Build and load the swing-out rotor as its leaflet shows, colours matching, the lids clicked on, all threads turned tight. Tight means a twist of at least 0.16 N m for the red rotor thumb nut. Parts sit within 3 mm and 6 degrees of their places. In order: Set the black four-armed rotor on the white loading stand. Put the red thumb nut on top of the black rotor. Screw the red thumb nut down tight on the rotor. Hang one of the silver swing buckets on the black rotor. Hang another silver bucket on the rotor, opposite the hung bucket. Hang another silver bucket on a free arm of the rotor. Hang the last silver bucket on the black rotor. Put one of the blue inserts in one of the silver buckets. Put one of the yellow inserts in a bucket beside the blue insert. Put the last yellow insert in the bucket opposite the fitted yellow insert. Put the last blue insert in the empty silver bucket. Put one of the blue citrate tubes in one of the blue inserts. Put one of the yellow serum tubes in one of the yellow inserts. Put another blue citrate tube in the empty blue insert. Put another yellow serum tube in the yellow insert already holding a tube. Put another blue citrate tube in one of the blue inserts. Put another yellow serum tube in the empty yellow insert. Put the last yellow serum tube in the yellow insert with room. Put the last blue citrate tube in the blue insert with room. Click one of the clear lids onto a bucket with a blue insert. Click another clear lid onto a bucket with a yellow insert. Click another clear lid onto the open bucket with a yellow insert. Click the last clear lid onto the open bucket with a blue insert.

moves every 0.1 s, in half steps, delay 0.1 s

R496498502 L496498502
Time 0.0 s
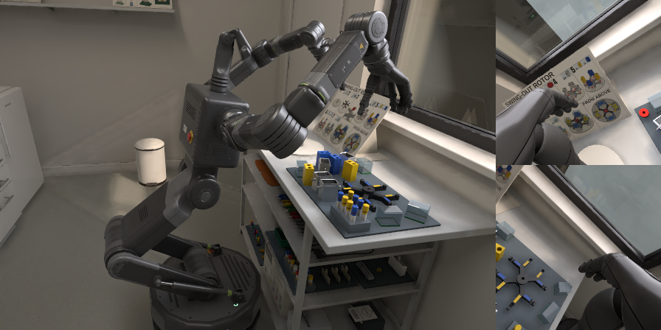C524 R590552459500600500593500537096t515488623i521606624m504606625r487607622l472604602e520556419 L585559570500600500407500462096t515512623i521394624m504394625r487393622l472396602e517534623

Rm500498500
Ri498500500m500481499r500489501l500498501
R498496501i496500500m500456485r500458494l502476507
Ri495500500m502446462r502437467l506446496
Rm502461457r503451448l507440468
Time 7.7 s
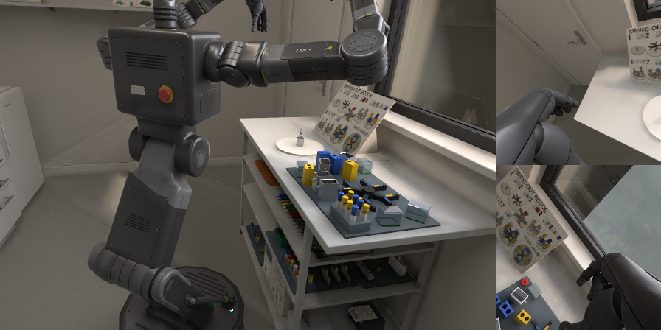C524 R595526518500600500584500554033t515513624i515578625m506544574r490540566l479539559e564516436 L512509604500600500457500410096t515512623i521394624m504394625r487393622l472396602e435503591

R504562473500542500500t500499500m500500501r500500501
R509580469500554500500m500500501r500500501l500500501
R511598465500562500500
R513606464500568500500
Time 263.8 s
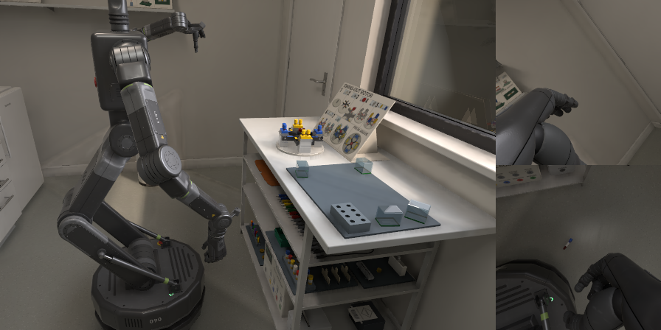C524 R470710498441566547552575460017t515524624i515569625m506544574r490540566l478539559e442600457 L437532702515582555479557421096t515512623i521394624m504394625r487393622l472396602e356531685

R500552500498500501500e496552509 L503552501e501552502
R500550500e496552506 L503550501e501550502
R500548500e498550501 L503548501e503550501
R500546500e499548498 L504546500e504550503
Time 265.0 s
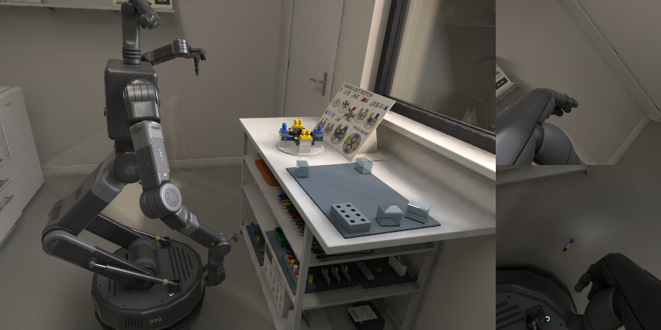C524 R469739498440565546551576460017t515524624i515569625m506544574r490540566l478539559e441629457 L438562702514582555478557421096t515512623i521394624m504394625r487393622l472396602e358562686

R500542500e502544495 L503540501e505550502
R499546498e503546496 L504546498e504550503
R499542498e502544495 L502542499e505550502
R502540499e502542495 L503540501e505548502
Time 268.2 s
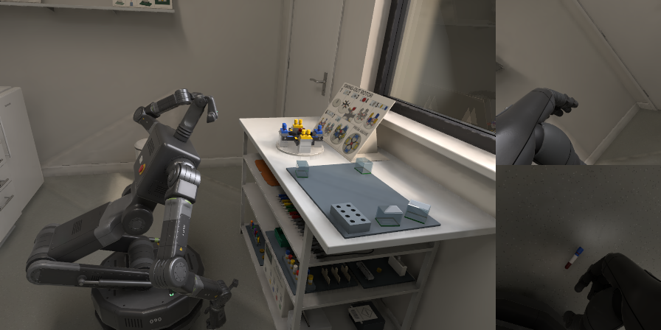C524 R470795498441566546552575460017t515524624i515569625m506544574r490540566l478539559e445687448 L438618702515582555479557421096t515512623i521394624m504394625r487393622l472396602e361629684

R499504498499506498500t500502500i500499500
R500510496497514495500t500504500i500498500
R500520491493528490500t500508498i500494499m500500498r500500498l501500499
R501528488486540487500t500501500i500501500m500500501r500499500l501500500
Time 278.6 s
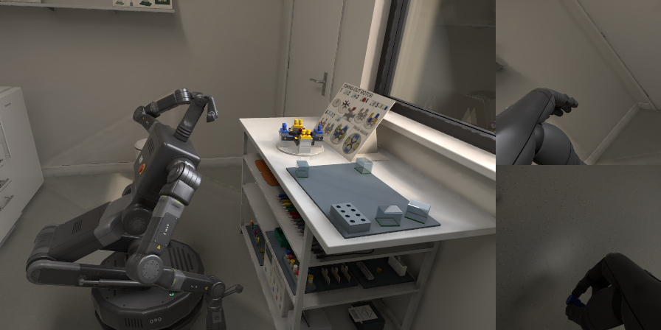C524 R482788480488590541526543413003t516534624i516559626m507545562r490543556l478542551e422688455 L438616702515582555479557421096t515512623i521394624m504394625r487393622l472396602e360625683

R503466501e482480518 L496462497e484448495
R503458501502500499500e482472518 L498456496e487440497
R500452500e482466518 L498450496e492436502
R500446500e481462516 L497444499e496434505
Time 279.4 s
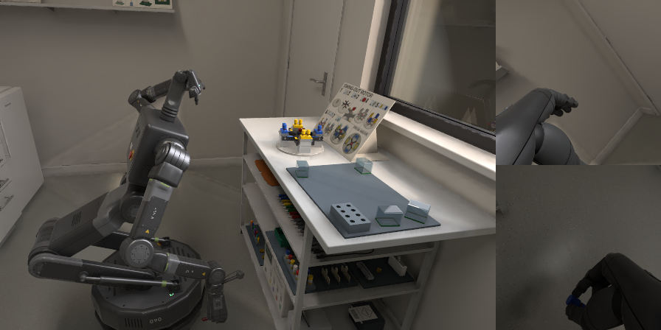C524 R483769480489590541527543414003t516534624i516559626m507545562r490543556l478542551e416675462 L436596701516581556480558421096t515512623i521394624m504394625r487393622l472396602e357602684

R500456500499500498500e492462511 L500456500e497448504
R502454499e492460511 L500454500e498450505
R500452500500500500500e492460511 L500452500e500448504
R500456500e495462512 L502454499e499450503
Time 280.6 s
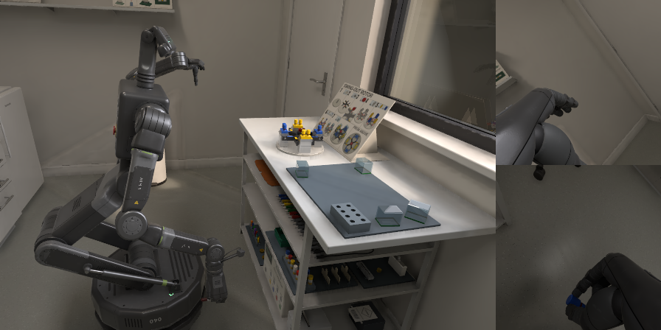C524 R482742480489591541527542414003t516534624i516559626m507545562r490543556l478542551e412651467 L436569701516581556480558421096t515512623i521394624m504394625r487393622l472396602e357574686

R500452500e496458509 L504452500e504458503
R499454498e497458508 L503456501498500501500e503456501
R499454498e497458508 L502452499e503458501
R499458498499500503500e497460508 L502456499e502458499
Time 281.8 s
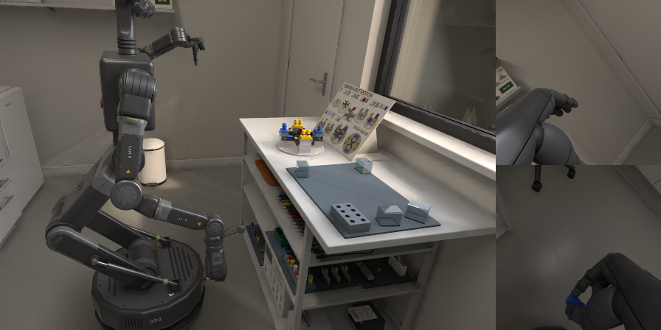C524 R482717480489591541526542413003t516534624i517559626m507545562r490543556l478542551e410626472 L437544702515582556479558421096t515512623i521394624m504394625r487393622l472396602e359550686

R500458500e498458510 L504458500e502460499
R502456499e498458510 L504456500e502458499
R499454498e498458510 L504456500e504460500
R500454500e498458510 L504454500e504460500
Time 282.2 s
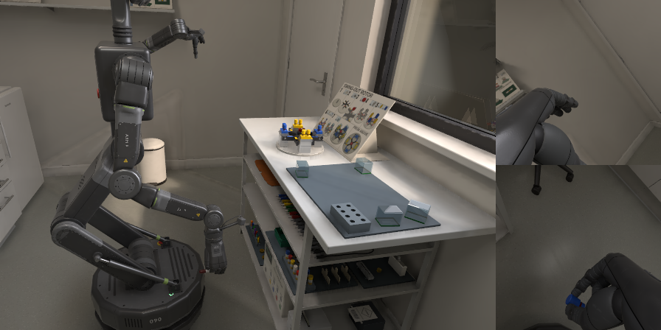C524 R481708480489591541526542413003t516534624i517559626m507545562r490543556l478542551e410618474 L437535702515582556479558421096t515512623i521394624m504394625r487393622l472396602e360542686

R500458500e499458512 L504456500e502460499
R502464499498500501500e502458513 L504462500e497456499
R502468499e505462513 L504468498e495458498
R500476500e502472513 L504478498e497470499
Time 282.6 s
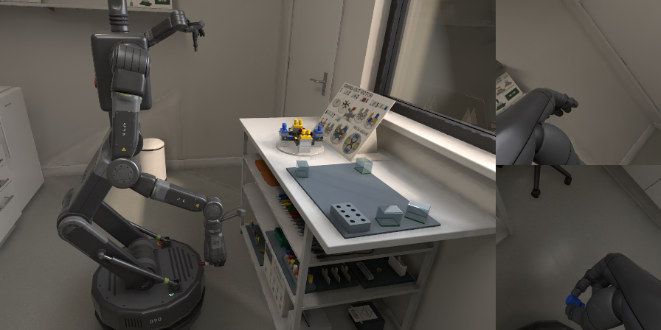C524 R481700480488591540526542413003t516534624i517559626m507545562r490543556l478542551e410609476 L437527702515582556479558421096t515512623i521394624m504394625r487393622l472396602e360534685

R500484500e497486513 L504484498e502486499
R500494500501500502500e498498510
Re498502505
hold
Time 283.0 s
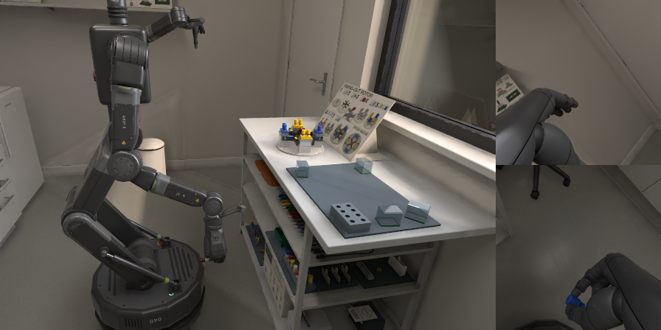C524 R481697480488591540526542413003t516534624i517559626m507545562r490543556l478542551e410608478 L437525702515582556479558421096t515512623i521394624m504394625r487393622l472396602e359532685

hold
hold
R503494492t504517494i501484494
R506480468497502499500
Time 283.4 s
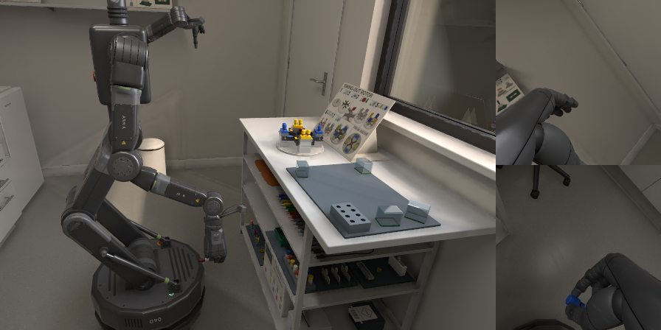C524 R481697480488591540526542413003t517534624i516559626m507545562r490543556l478542551e410608478 L437525702515582556479558421096t515512623i521394624m504394625r487393622l472396602e360532685

R512456431495506498500
R517428393490510498500
R524394362487510497500
R529356346484506495500t500517494
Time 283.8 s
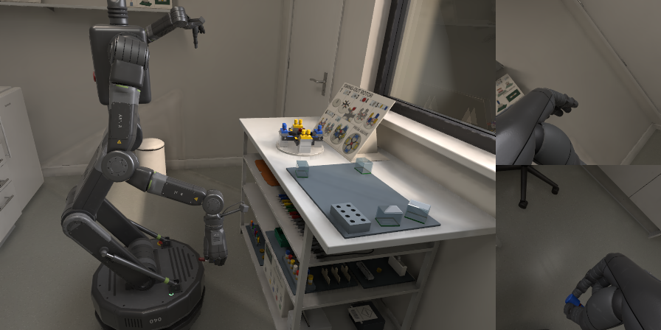C524 R484684460491593535522537409003t519534624i516559626m507545562r490543556l478542551e408604469 L437525702515582556479558421096t515512623i521394624m504394625r487393622l472396602e360532685

R534316341481502494500
R534286355478496496500e501432392
R531268385478486496500e506418389 L503498501
R529256420477478494500e509404390
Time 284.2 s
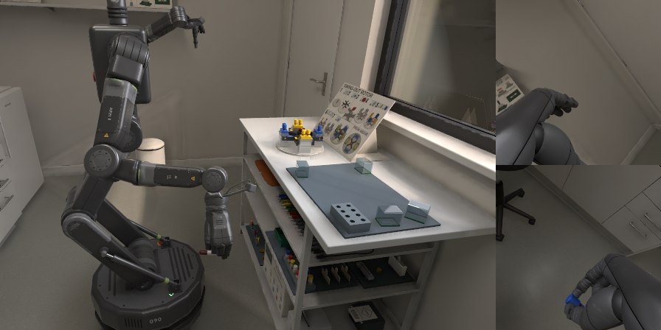C524 R490644431495598521525522406003t518534624i516559626m507545562r490543556l478542551e407591448 L437525701515582556479558421096t515512623i521394624m504394625r487393622l472396602e360532685

R520264460478470493500e508404406
R513284495479466495500e510410423 L504500503498500501500
R506318520484466495500e508422442
R500352531486468494500t500517494e508438458
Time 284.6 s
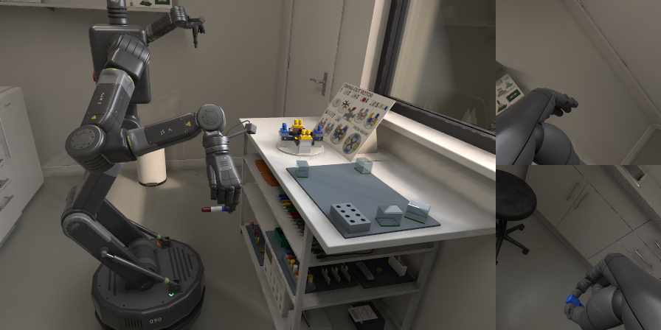C524 R493601427497600506546507412003t518534624i516559626m507545562r490543556l478542551e409574432 L437525702515582555479557421096t515512623i521394624m504394625r487393622l472396602e360532686

R497390533490472494500e504456473
R495422530493478495500e503470485
R497450520496486497500t499516494e502480490
R498478510
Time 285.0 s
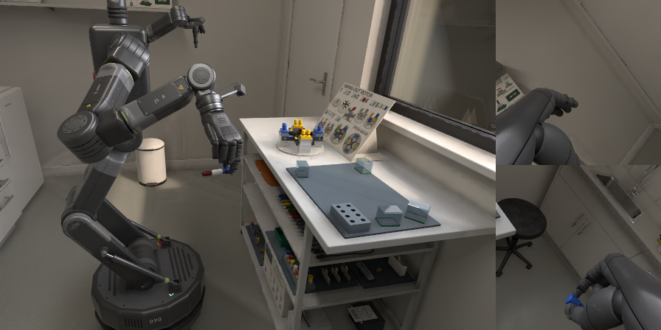C524 R492583432500600500560500420003t517534624i516559626m507545562r490543556l478542551e409567428 L437525702515582555479557421096t515512623i521394624m504394625r487393622l472396602e360532686

R502492504 L503500501
hold
hold
hold
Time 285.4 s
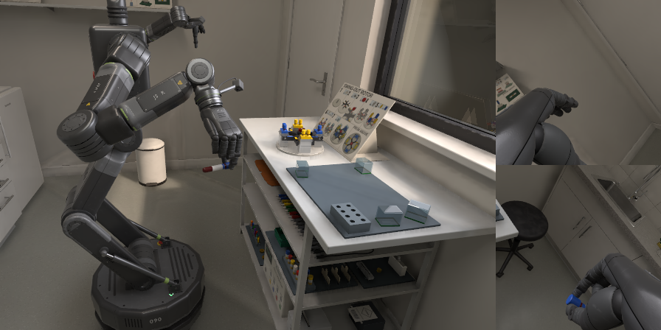C524 R492582433500600501560500420003t516534624i516559626m507545562r490543556l478542551e409566428 L437525702515582555479557421096t515512623i521394624m504394625r487393622l472396602e360532686

hold
hold
R504500503
hold
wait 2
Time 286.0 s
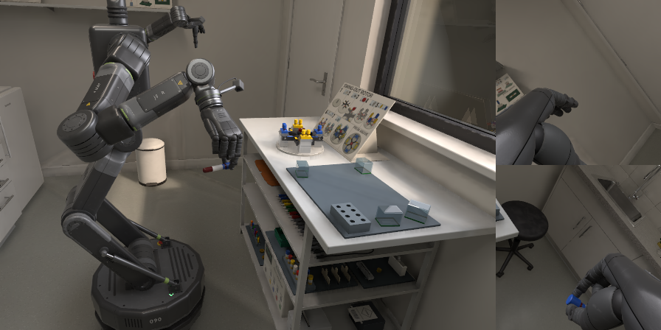C524 R492583433500600501560500420003t516534624i516559626m507545562r490543556l478542551e410566428 L437525702515582555479557421096t515512623i521394624m504394625r487393622l472396602e360532686

B500499501
B500496507
B500489517
R504500500 B501481529
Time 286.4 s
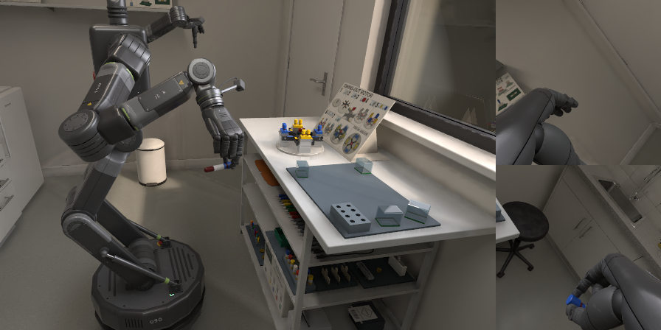C524 R495582434500600500562500421003t515534624i516559626m507545562r490543556l478542551e413567426 L434525702514582555481557420096t515512623i521394624m504394625r487393622l472396602e358532683

B502472540
B503466550
B503460560
B504455568
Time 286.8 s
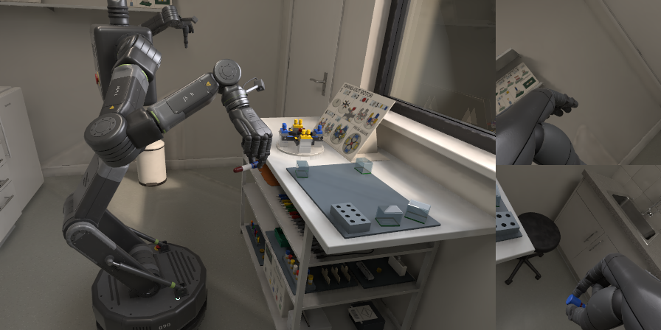C524 R516582437500600501572500430003t515534624i516559626m507545562r490543556l478542551e436566418 L420525693506582557492557418096t515512623i521394624m504394625r487393622l472396602e347532665

B504451574
B505448579
B505447582
B506446582
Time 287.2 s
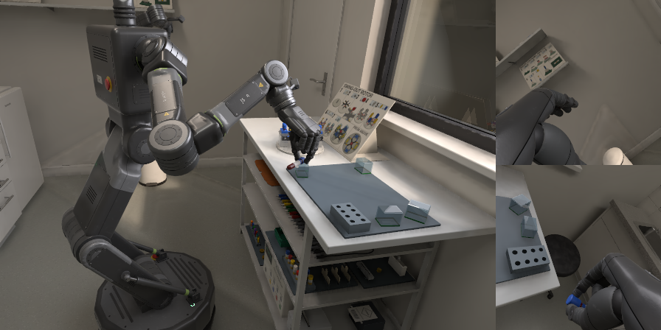C524 R553582450500600501587500451003t515534624i516559626m507545562r490543556l478542551e474566413 L394525674492582557513557419096t515512623i521394624m504394625r487393622l472396602e332532633

B505446582
B505448578
B505450576
L499500503 B504455569
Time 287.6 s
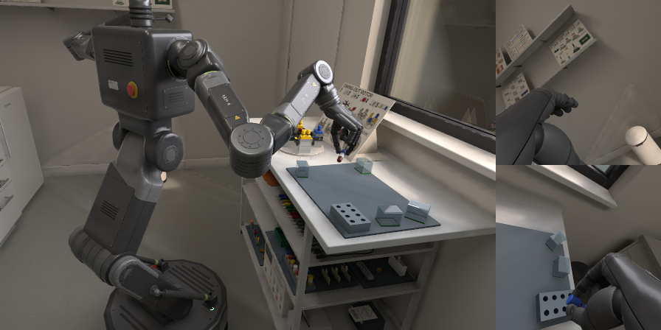C524 R579583467500600501595501469003t515534624i516559626m507545562r490543556l478542551e515566416 L379524655480582554529557423096t515512623i521394624m504394625r487393622l472396602e325532598

B503460562
B503465553
R496496502499500498500 B502472542
B501479532
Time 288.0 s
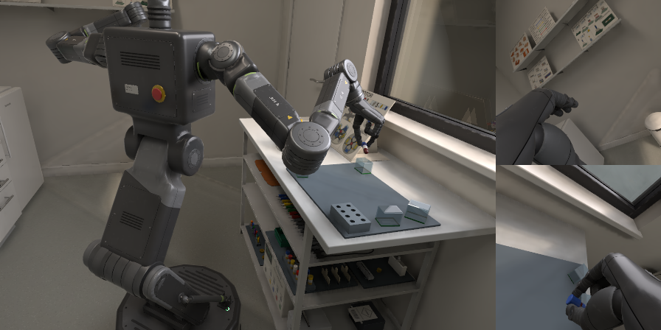C524 R597583484500600500599500484003t515534624i516559626m507545562r490543556l478542551e541566423 L370524639472582550540557429096t515512623i521394624m504394625r487393622l472396602e325532573

R497498504 B500487520
B500494509
hold
hold
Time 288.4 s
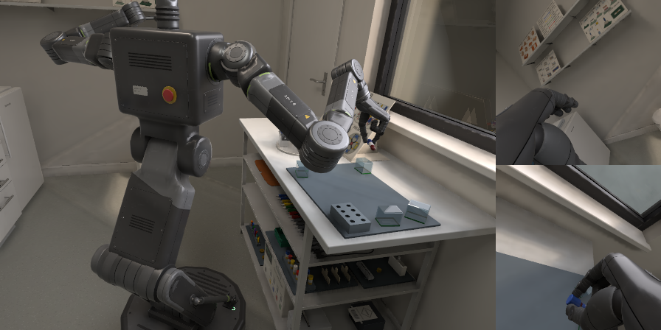C524 R600583489500600500599500488003t515534624i516559626m507545562r490543556l478542551e547566425 L368525634470582549543557430096t515512623i521394624m504394625r487393622l472396602e325532567

hold
hold
hold
hold
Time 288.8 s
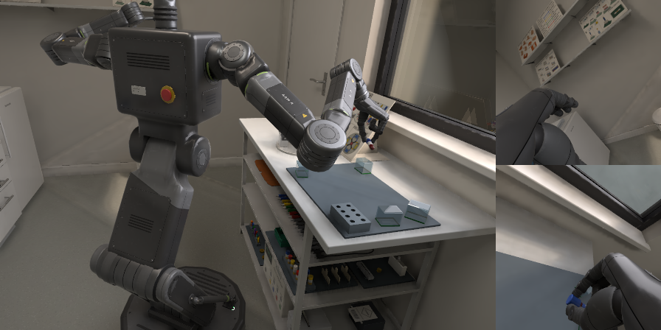C524 R600583489500600500599500488003t515534624i516559626m507545562r490543556l478542551e546566425 L368525635470582549543557430096t515512623i521394624m504394625r487393622l472396602e326532568

hold
hold
hold
R501508506500494500500
R501520511500488500500
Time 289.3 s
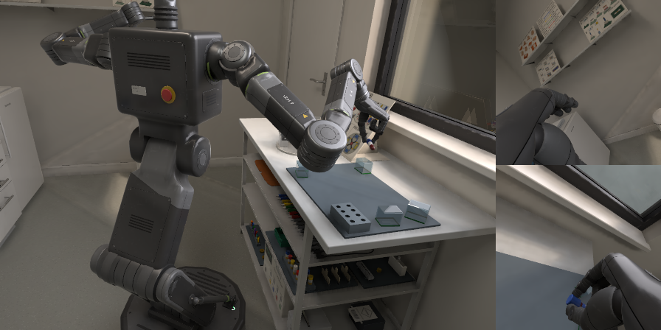C524 R600583489500600500599500488003t515534624i516559626m507545562r490543556l478542551e546567425 L368525635470582549543557430096t515512623i521394624m504394625r487393622l472396602e326532568

R500542518502474499500
R500560527503462501500
R499584534504450500500
R499596541505440502500e463512481
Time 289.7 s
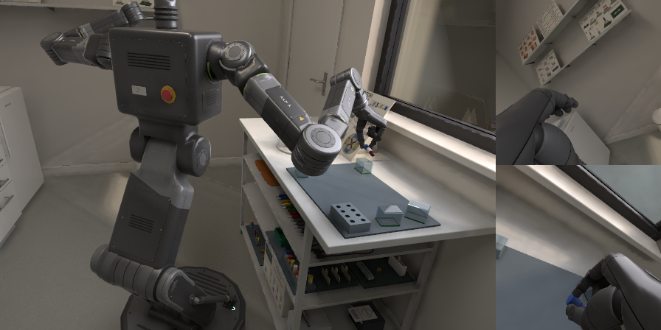C524 R600592492500600501600500508003t515534624i516559626m507545562r490543556l478542551e540570423 L368525635470582549543557430096t515512623i521394624m504394625r487393622l472396602e326532567

R499606543505436502500e471506483
R500606545505436502500e488498490
R500600540505444502500
R501586533504452500500
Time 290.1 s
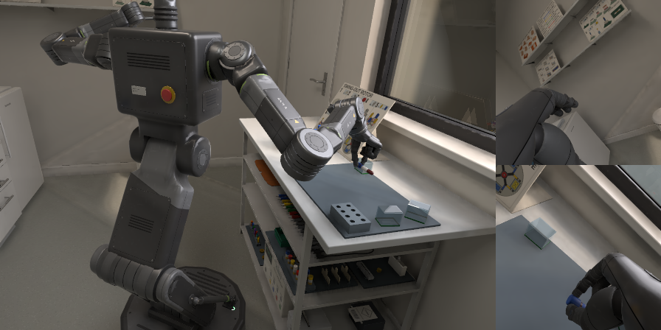C524 R599613501497600504587501549003t515534624i516559626m507545562r490543556l478542551e538570421 L367525635470582549543557430096t515512623i521394624m504394625r487393622l472396602e326532568

R501562524504466500500
R499540516503478501500
R500518509
R500506504500496500500t502517494
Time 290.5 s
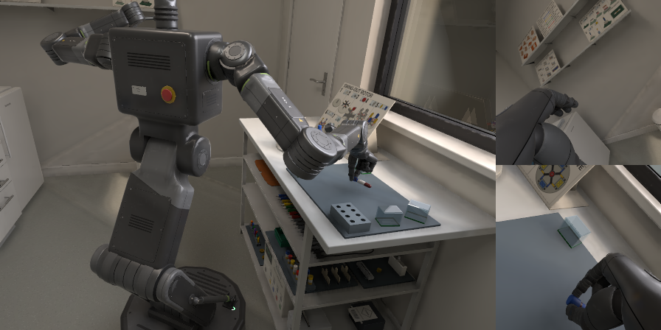C524 R599624505495600505575500566003t515534624i516559626m507545562r490543556l478542551e540569422 L368525635470582549543557430096t515512623i521394624m504394625r487393622l472396602e326532567

hold
hold
R501500502
R501502502
R501508502
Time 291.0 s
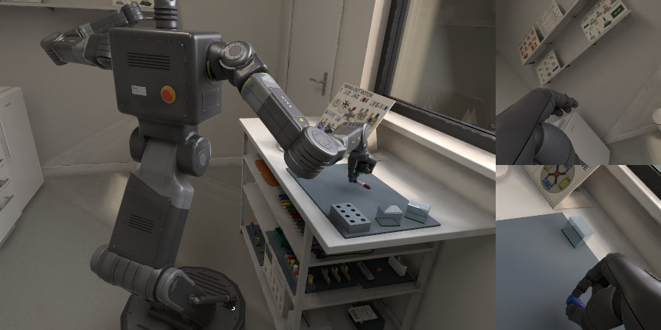C524 R599625505496600505574500567003t516534624i516559626m507545562r490543556l478542551e540570422 L368525635470582549543557430096t515512623i521394624m504394625r487393622l472396602e326532568

R501512502
R501516502
R501514502
R500512500
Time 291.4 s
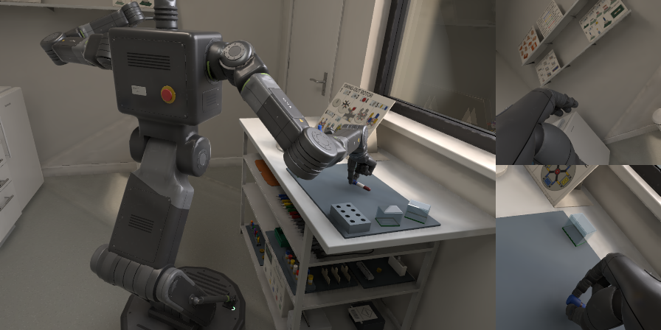C524 R599628505495600505574500567003t516534624i516559626m507545562r490543556l478542551e540571423 L368525635470582549543557430096t515512623i521394624m504394625r487393622l472396602e326532568

R501506502
hold
hold
hold
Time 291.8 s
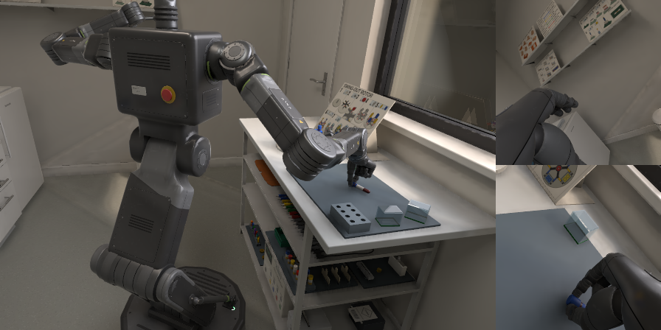C524 R600629505496600505574500567003t516534624i516559626m507545562r490543556l478542551e539571423 L368525635470582549543557430096t515512623i521394624m504394625r487393622l472396602e326532568

Rt501509498i501492498
R498500501t500501500i500499500
Rt500499500i500501500
Rt500498500i500501500
R501500502t500498499i500502499
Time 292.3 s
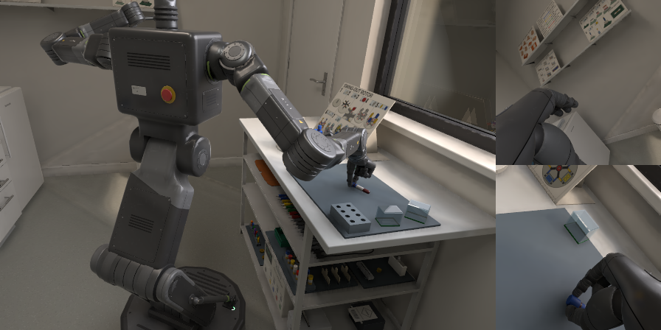C524 R599629505496600505574500567006t515532625i515561626m507545562r490543556l478542551e539571423 L368525635470582549543557430096t515512623i521394624m504394625r487393622l472396602e326532568

Rt500498499
Rt500493500i499508499m500499504r500498503l500498503
Rt500494501r500497504
Ri500505500m500499508r500498506l501498506
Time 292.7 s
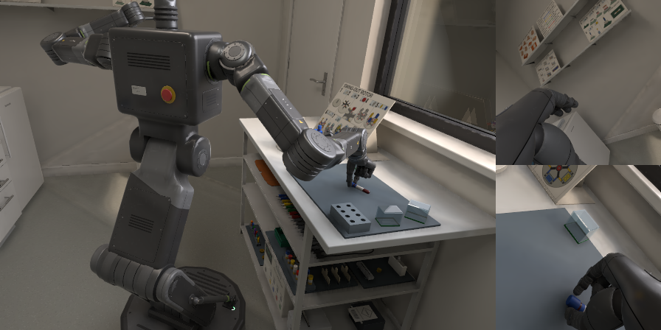C524 R599629505496600505574500567015t515526624i515568625m507544565r490541559l478540553e539571423 L368525635470582549543557430096t515512623i521394624m504394625r487393622l472396602e326532568

Rt500499500i500501500m499500505l501500504
Rm499501504r500499503l501500502
Rm500500502r500500502l500500502
R501500502m500500502r500500502
Rm500500502r500500502l500500502
Rm500500502r500500502
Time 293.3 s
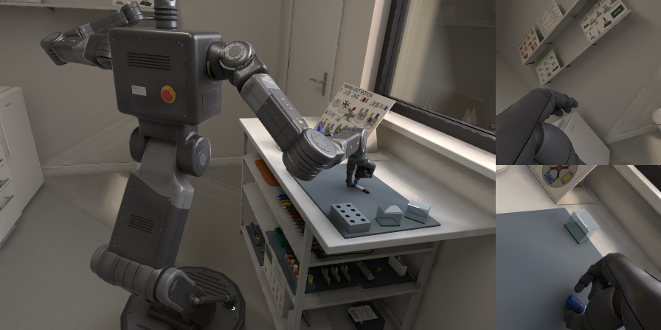C524 R599629505496600505574500567016t515525624i515569625m506544572r490540565l478540559e539571423 L368525635470582549543557430096t515512623i521394624m504394625r487393622l472396602e326532568

Rm500500502
R501492502l500499501
R501480502
R499476503496500497500t500499500i500501500
R499480503493500495500
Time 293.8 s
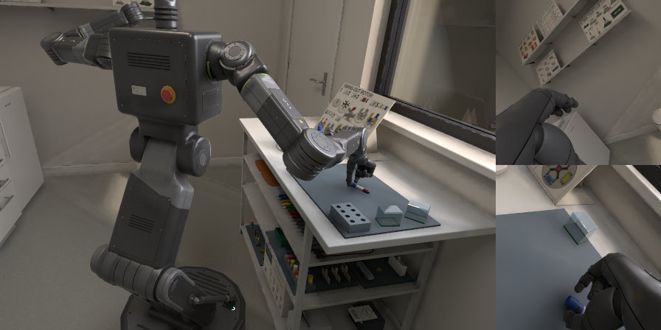C524 R599626505496600504574500567017t515525624i515569625m506544574r490540566l478539560e540570422 L368525635470582549543557430096t515512623i521394624m504394625r487393622l472396602e326532568

R497488504485500488500
R496494506476502479500
R494500510464502469500i500499500
R493502513455502460500
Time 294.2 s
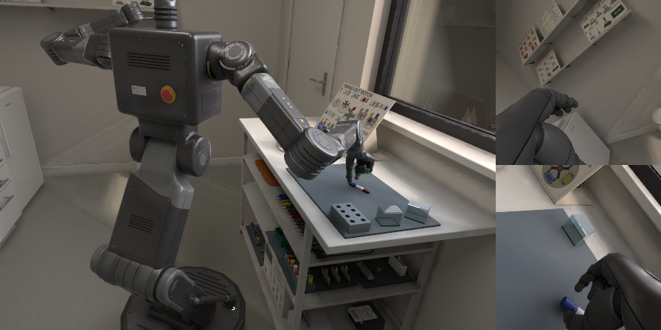C524 R599625505506599492575500566018t515524624i515570625m506544574r490540566l478539560e541571424 L368525635470582549543557430096t515512623i521394624m504394625r487393622l472396602e326532568

R493502513450504456500
R493502513448504455500
R494502510451504457500
R496502509457502464500
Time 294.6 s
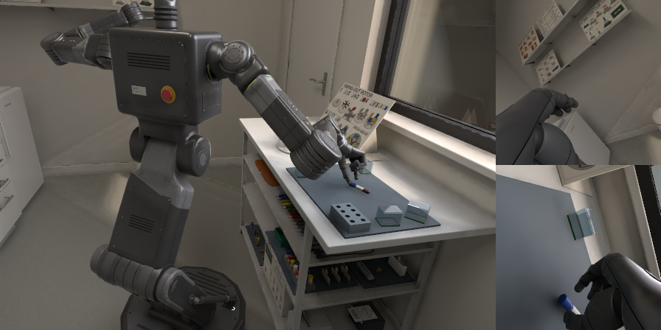C524 R598625506534585460576500564017t515524624i515569625m506544574r490540566l478539560e548575434 L368525635470582549543557430096t515512623i521394624m504394625r487393622l472396602e326532568

R498504505468502472500
R500502504477500482500e513510529
R498502501487500491500
hold
